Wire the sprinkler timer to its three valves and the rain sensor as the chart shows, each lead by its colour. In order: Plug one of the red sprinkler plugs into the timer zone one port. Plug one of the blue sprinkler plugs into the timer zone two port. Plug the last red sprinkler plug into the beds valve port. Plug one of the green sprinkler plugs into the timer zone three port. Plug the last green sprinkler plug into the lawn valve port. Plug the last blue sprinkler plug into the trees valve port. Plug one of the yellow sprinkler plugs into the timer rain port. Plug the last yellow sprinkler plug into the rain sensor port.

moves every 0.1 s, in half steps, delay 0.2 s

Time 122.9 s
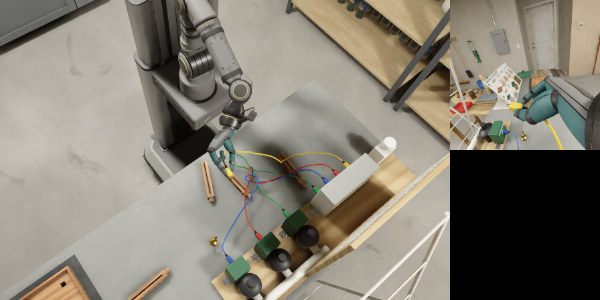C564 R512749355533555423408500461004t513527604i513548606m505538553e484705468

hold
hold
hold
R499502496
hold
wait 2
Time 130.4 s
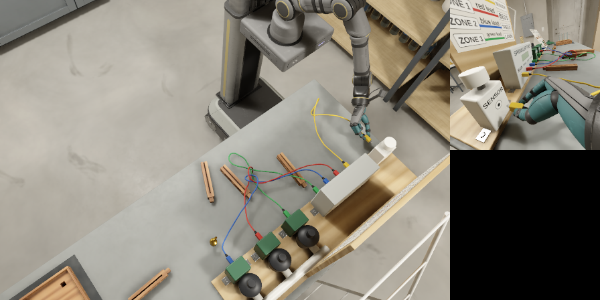C564 R646821421550554433420500440004t514527604i513548606m505538553e611732496

R507502490502500501500
R512502480502502501500
R515504475504502501500
R512504479503502503500
R511502484
R508500488
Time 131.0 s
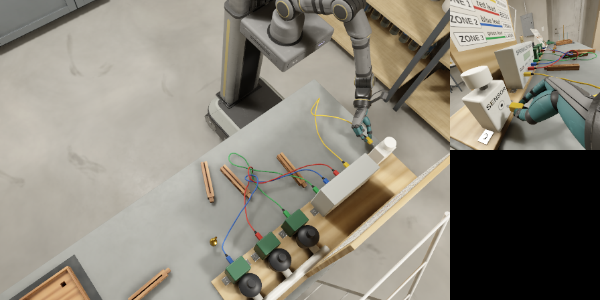C564 R648822418549556433419500441004t513527604i513548606m505538553e612734495

R507498491
R506496493
hold
hold
R503500497
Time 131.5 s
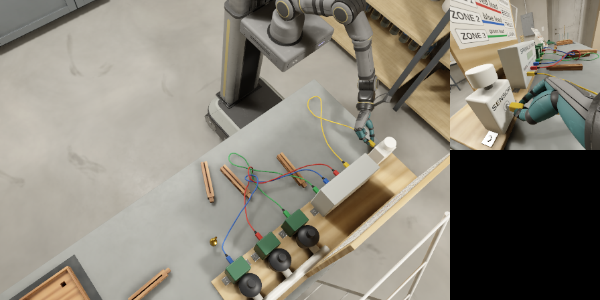C564 R650821416548557433419500441003t513527604i513548606m505538553e612735494

hold
hold
hold
R506500493500506500500t503515495i503484494
R511500491500510500500t503522491i504478489
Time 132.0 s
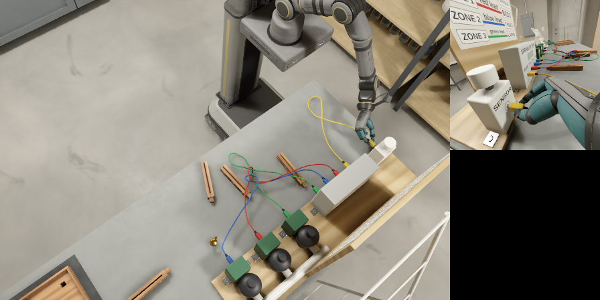C564 R650821416548557433419500441003t513527604i513548606m505538553e612735494

R516498488500512500500t503523491i504477489
R518498487500512500500t504523491i504476488
R518500487501510498500
R518502487501508498500
hold
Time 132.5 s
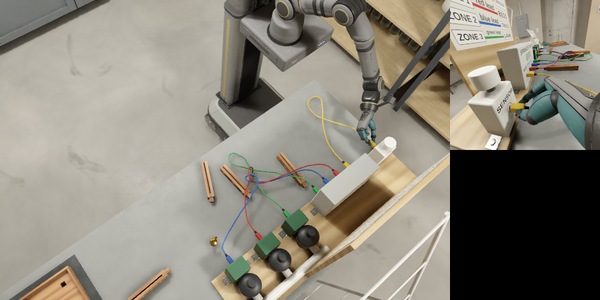C564 R651821415542557430414500448002t510528604i513548606m505537553e614737494

R513502491500502500500t508523491
hold
hold
hold
R505500495
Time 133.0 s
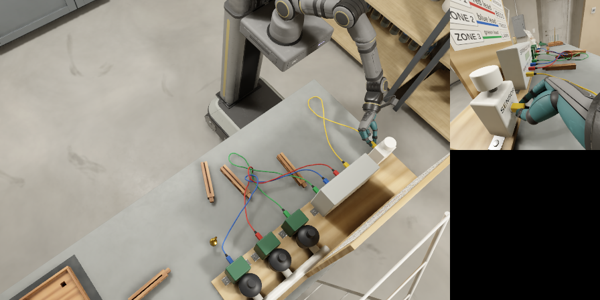C564 R652821414541557429413500450002t510529603i513549606m505537553e614738494

R501500498
R495500503
R493498504
R493498504
hold
hold
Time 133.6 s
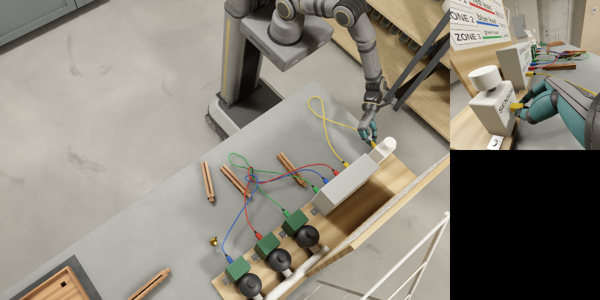C564 R651821415541557429414500450002t512528604i513548606m505537553e614737494

hold
R498498499t503512496i502487495
R499498498t499500500i500501500
Rt500499500
R498494501t501499500i500502500
R485476515t501499500i500502500
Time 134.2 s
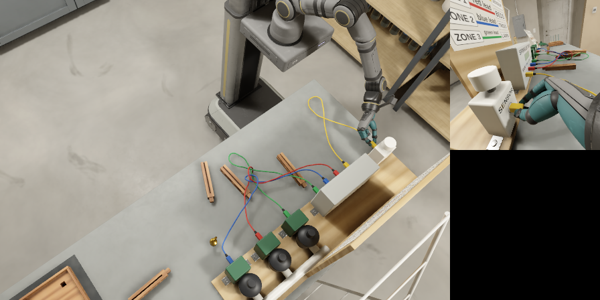C564 R651821415541557429414500450005t511526604i513550606m505537553e614737494

R472454532t501498500i500502500
R456432552t500492500i499509500m500500503
R448420564t500498500i499503500m500499503
R442414571t500495500i499507500m500499507
R440412572t501492500i500509499
